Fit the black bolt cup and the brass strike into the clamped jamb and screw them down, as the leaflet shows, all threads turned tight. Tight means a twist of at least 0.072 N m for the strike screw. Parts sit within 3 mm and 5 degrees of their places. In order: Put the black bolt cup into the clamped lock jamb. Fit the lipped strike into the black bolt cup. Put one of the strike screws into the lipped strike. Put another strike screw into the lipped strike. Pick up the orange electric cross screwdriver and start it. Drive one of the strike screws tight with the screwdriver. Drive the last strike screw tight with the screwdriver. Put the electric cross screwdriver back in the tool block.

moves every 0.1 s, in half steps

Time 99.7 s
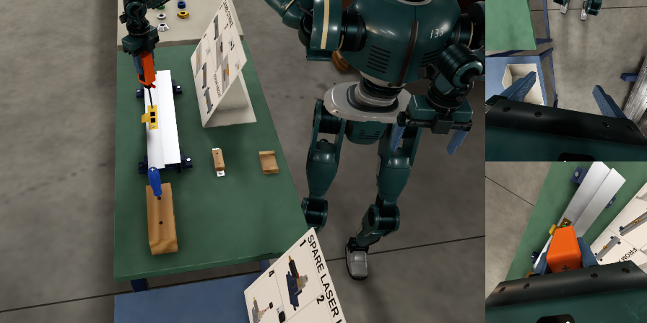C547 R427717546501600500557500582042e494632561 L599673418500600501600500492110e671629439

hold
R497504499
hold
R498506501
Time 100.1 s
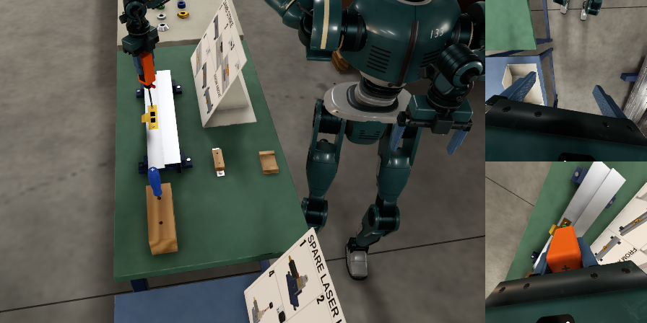C547 R427717546501600500557500582042e494632561 L599673418500600501600500492110e671629439

R498506501
hold
hold
hold
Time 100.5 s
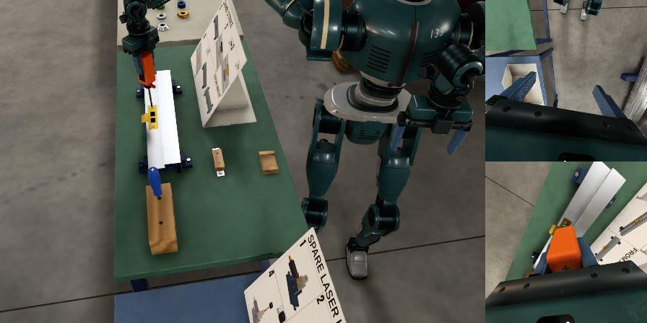C547 R427717546501600500557500582042e494632561 L599673418500600501600500492110e671629439

hold
hold
hold
hold
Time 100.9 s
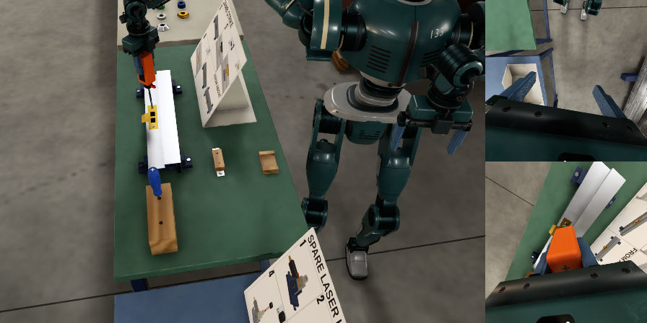C547 R427717546501600500557500582042e494632561 L599673418500600501600500492110e671629439

hold
R497506499
hold
hold
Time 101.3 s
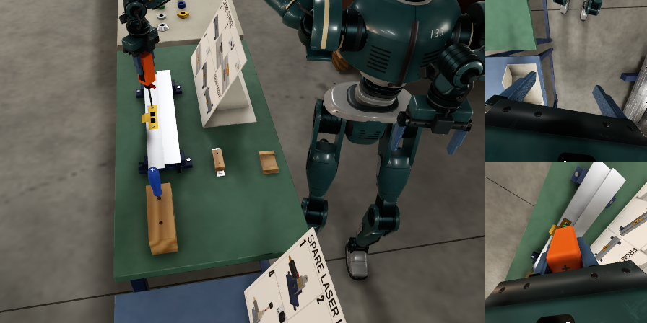C547 R427717546501600500557500582042e494632561 L599673418500600501600500492110e671629439

hold
R498506501
hold
hold
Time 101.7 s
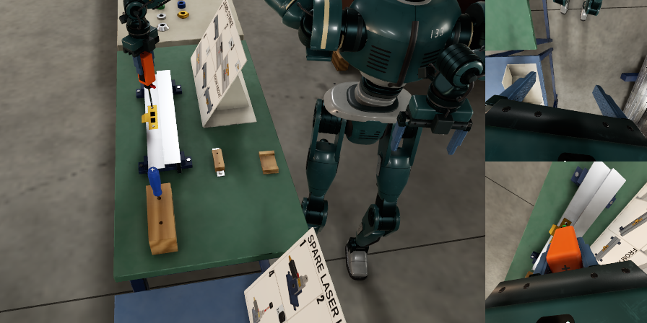C547 R427717546501600500557500582042e494632561 L599673418500600501600500492110e671629439

hold
hold
hold
hold
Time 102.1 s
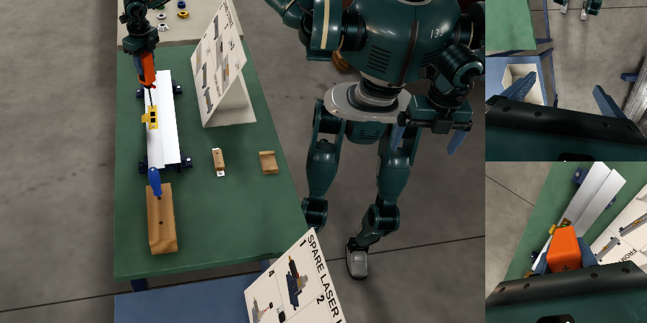C547 R427717546500600500556500583042e494632561 L599673418500600501600500492110e671629439

hold
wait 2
R497502499
R497494499
R492472491
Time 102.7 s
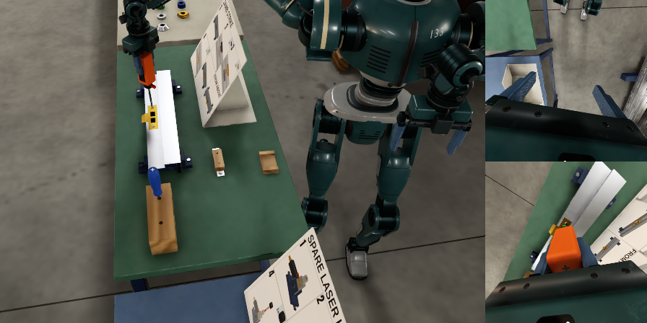C547 R427717546501600500556500583042e494632561 L599673418500600501600500492110e671630439

R486446476
R473422448
R470428423
R460444396
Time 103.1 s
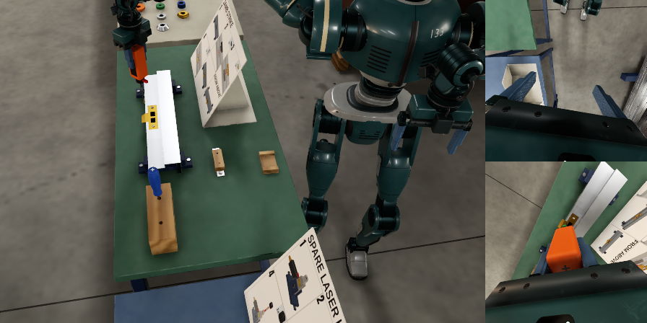C547 R422705537500600500557500582042e492629555 L599673418500600500600500493110e671629439

R461460381e460516433
R468468374
R476472372
R486478368
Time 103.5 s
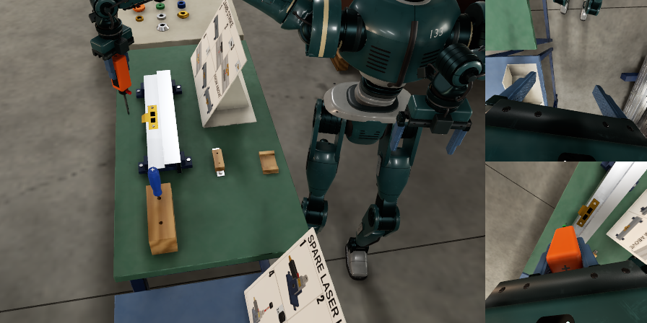C547 R414698512500600501557499582042e483632540 L599673418500600500600500492110e671629439

R495484368
R503486377498498501500
R508488390498496501500
R515488393498490501500
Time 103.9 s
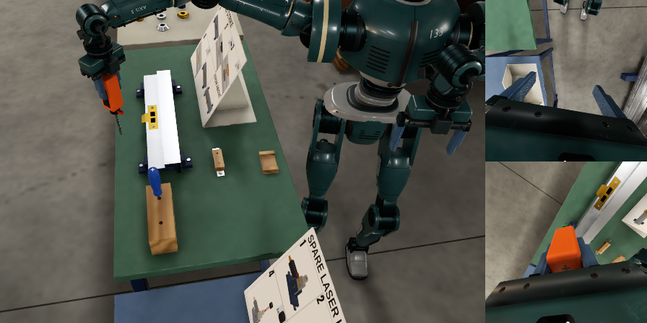C547 R414695486500600501556499583042e479637524 L599673418500600500600500492110e671629439

R522490393498484501500
R531492388497478499500
R541492382497468499500
R551496376498458501500
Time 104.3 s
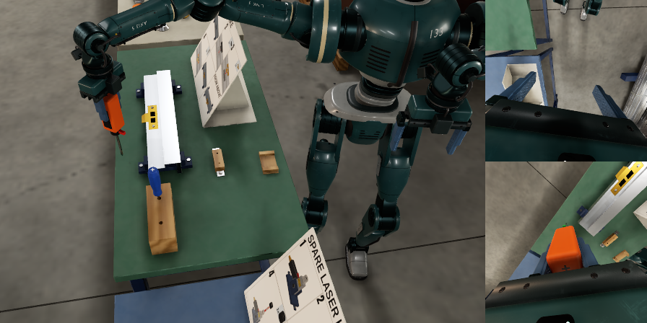C547 R420694464500600501543499590042e480637509 L599673418500600500600500492110e671629439

R561500377498452501500
R570504380498450501500
R579510387498450501500
R585518393497452499500
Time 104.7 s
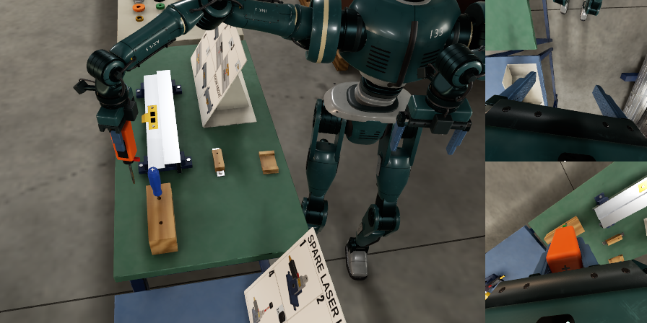C547 R433696440500600501510499599042e484634495 L599673418500600500600500492110e671629439

R581534409499458498500
R574546425500464500500
R553544452498476501500
R531534474498486501500
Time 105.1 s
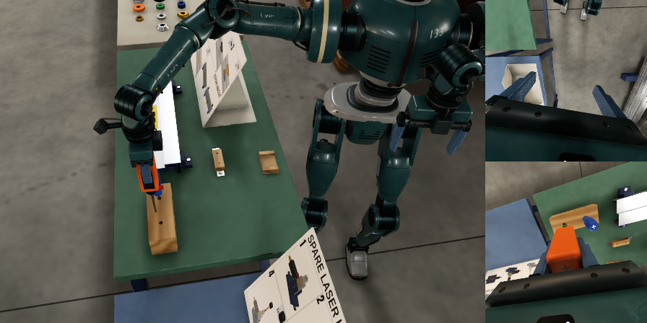C547 R448705425500600501486499599042e487635486 L599674418500600501600500492110e671629439

R513516490
R503504498
hold
hold
hold
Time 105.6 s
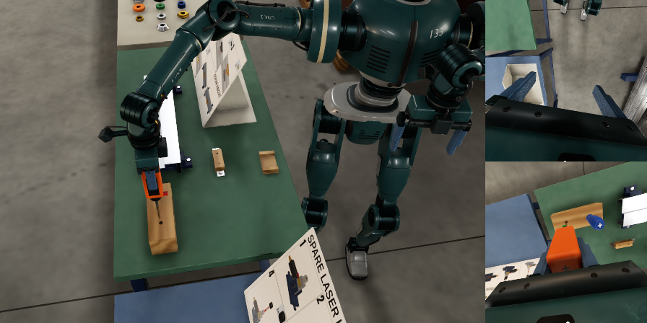C547 R449708423500600500483500599042e488635486 L599673418500600501600500492110e671629439

R500508500
R500520500
R501536502
R501548502
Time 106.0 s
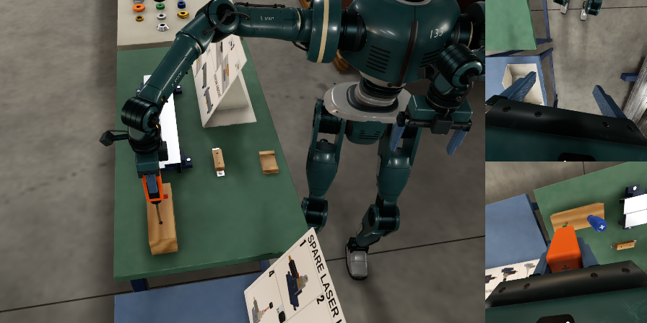C547 R449712423500600500483500599042e487637485 L599673418500600501600500492110e671629439

R502566499e492534491
R501574497
R501502502
hold
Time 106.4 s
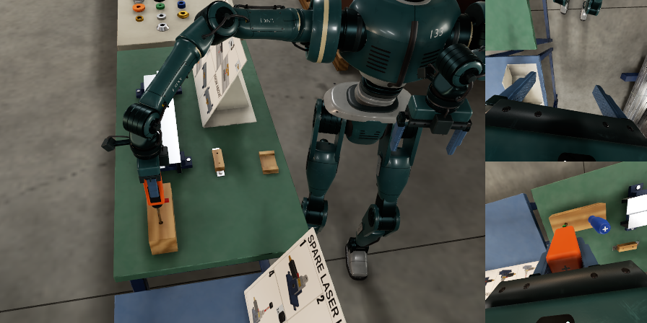C547 R449715424500600500483500599042e487638485 L599674418500600501600500492110e671629439

R500498500
hold
hold
R500500500
R500504500
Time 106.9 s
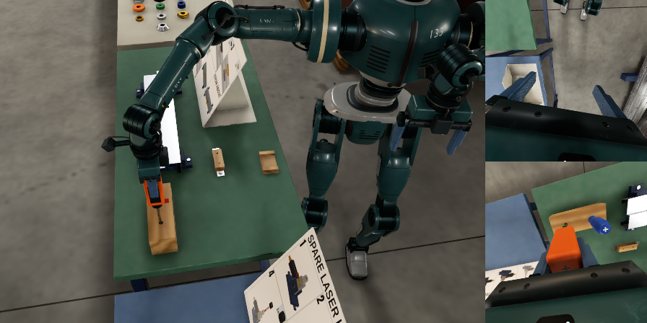C547 R449716424500600500483500599042e487638485 L599673418500600501600500492110e671629439

R500510500
R502514499
R500516500
R500520500
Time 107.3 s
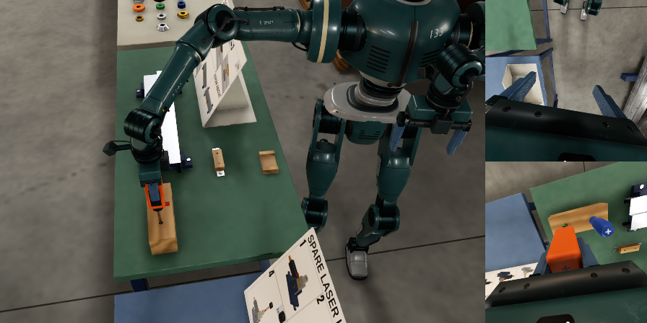C547 R449718424500600500483500599042e487640484 L599673418500600501600500492110e671629439

R500526500
R500530500
R500528500
R500524500
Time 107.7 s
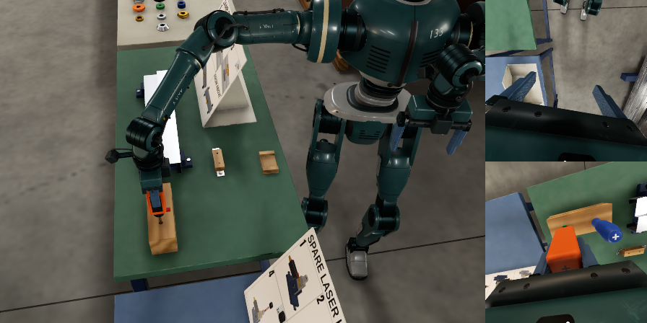C547 R449725424500600500483500599042e487643483 L599673418500600501600500492110e671629439

R500518500
R500512500
hold
hold
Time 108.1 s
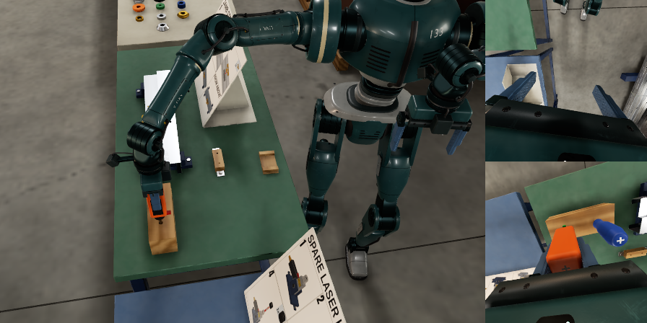C547 R449728424500600500483500599042e487644482 L599673418500600501600500492110e671629439

R500498500
hold
R500500500500500500514
hold
hold
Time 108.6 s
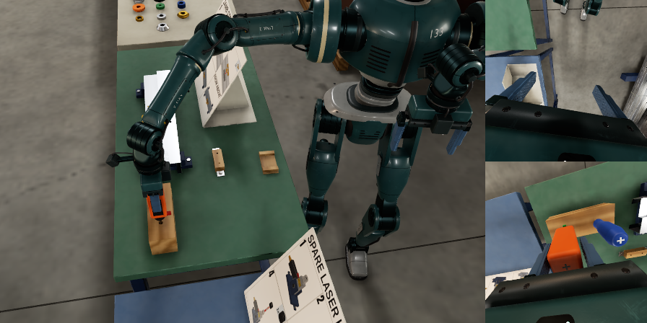C547 R449728423500600500483500599056e487644482 L599673418500600501600500492110e671629439

hold
R500500500
R500490500
R500478500
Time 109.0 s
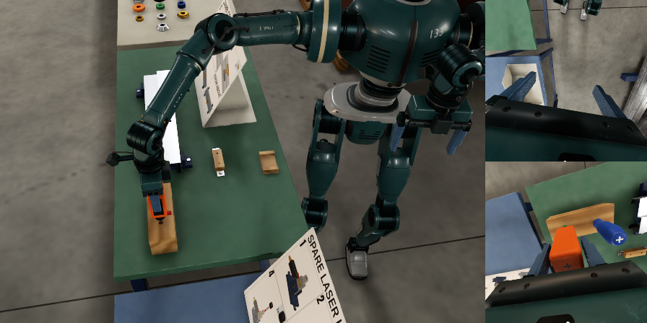C547 R449726423500600500483500599056e487644482 L599674418500600501600500492110e671629439

R501458502
R501442502500500500503
R500430500
R500428500500500500508
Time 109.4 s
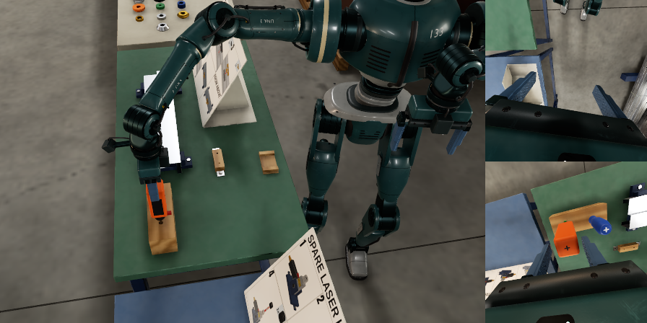C547 R449714423500600500483500599063e487638484 L599673418500600501600500492110e671629439

R500430500
R501436502502500499503
R501450502
R500468500
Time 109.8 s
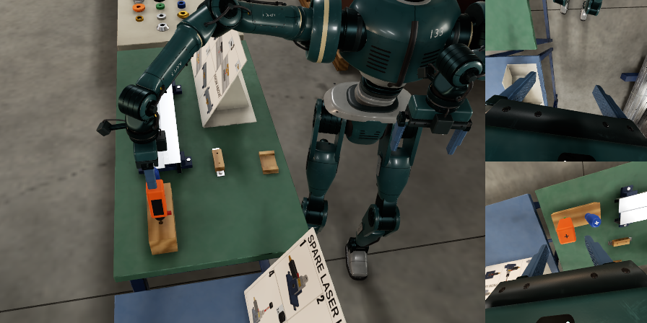C547 R449702424500600500483500599070e488633486 L599673418500600501600500492110e671629439

R500484500
hold
R500500500
hold
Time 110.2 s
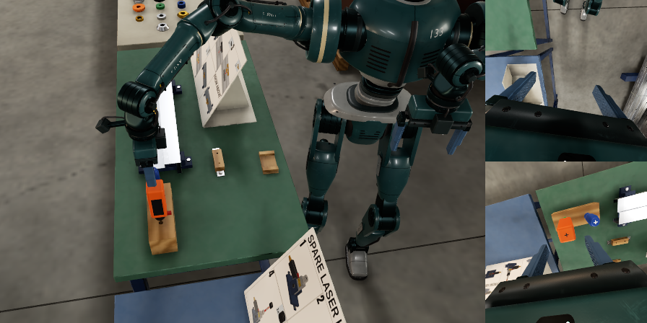C547 R449701424500600500483500599070e489633486 L599673418500600501600500492110e671629439

hold
hold
hold
hold
